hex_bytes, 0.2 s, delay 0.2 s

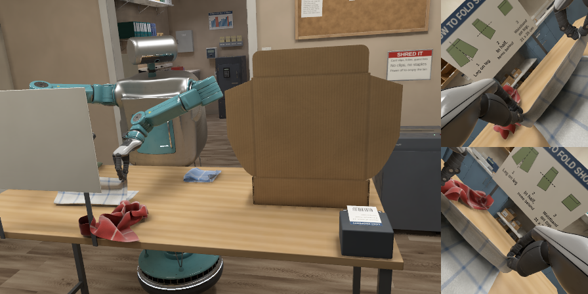R -620 436 1311, -5 97 -24, -9 -24 -97, 0, tips 14 43 122, 21 55 125, 4 55 124. L -382 436 1260, -6 97 -23, 39 24 89, 0, tips 13 -40 125, 20 -51 126, 5 -49 125. Base. Camera 536, -2 27 96, 100 7 0

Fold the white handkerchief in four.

81774E8387507F4802FFF8008008008008008008008008008278BF82F8A97CA7F7FFF800800800800800800800800800800800800
